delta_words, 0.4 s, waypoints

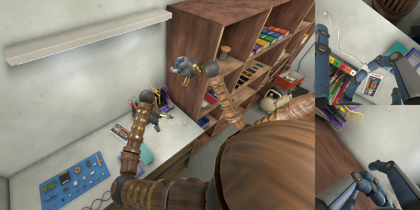R 101 550 835, -54 42 73, -25 -91 34, 0, tips 0 33 116, 17 0 179, 0 -8 151, -18 0 179. L -41 811 553, 10 99 6, 43 1 -90, 10, tips 0 15 161, 129 0 171, 0 -15 161, -128 0 172. Base. Camera 1020, -2 74 67, 100 3 0

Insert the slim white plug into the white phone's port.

R right 0t500502505i500500500m500487488r500501499 L right 1 up 20 ccw 2 tipright 1 close 10t500488490i500500500m500519484r500500500 B500500500
